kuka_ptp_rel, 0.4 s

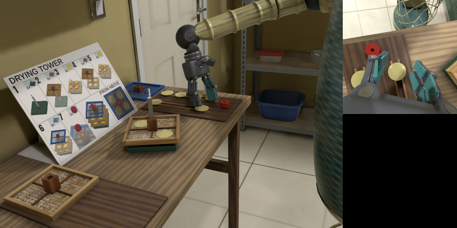R joints 93 52 75 102 -73 -86 -116, 670 -252 59, -33 9 -94, 28 96 0, 66. Torso joints 648. Camera 0 714 560, 59 -69 -43, -78 -63 -7

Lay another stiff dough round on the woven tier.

PTP_REL {A1 -0.43, A2 -0.25, A3 -0.43, A4 -0.25, A5 -0.32, A6 0.69, A7 -0.15}
